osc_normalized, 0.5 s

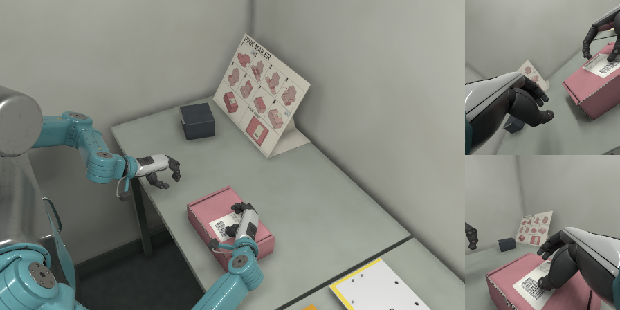R 574 -71 111, -5 85 -53, 88 28 37, 39, tips -6 16 121, 21 69 126, 4 70 126. L 473 106 142, 41 3 -91, -91 -6 -41, 20, tips 15 -29 124, 21 -64 125, 4 -65 125. Base. Camera 180 -758 1037, 37 65 -66, 87 -50 0

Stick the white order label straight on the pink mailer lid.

[-0.041, -0.004, -0.138, 0.000, 0.000, 0.000, 0.21, 0.120, 0.033, 0.022, 0.000, 0.000, 0.000, 0.000, 0.000, 0.000, -0.002, 0.030, 0.003, 0.000, 0.000, 0.000, 0.58, 0.000, 0.000, 0.000, 0.000, 0.000, 0.000, 0.000, 0.000, 0.000, 0.000, 0.000, 0.000]
